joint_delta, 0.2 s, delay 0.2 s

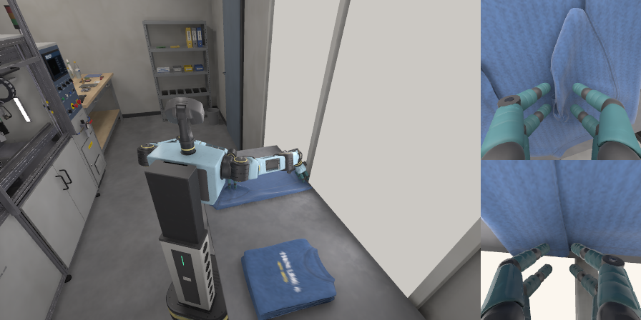R joints 79 50 -107 46 76 -60 -24, 564 -577 850, 11 -41 -91, 87 48 -12, 30, tips 18 -23 131, 19 22 131, -19 21 131, -19 -22 131. L joints 75 -4 -101 75 -92 76 -83, 365 -115 851, -16 -5 -98, -94 -29 17, 31, tips 19 24 131, 19 -23 131, -19 -23 131, -19 23 131. Torso joints 727. Base. Camera -713 -431 1810, 81 20 -56, 24 -97 1

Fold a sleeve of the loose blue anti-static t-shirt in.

R500540512546503533515501t500500500i500501501m500502500r500499500 L520494476536455493553499t500499500i500499500m500499499r500501500 B500500500
